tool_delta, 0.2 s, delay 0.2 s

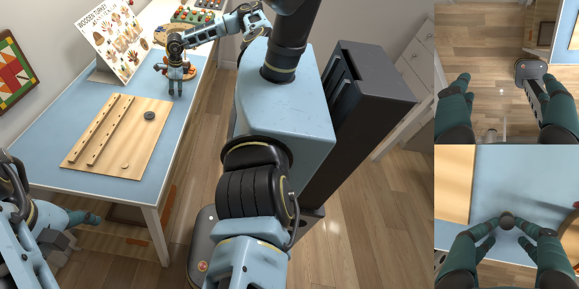R -137 668 897, -4 100 0, -11 0 99, 20, tips 19 -18 131, 19 19 132, -19 28 131, -19 -28 131. L -201 395 97, 0 100 0, 15 0 99, 112, tips 19 66 131, 19 -66 131, -19 -66 131, -19 66 131. Base. Camera 1468, 6 75 65, 100 -8 0

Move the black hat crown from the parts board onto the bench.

R500500500500500500499t500499500i500499500m500500500r500500500 L500500500
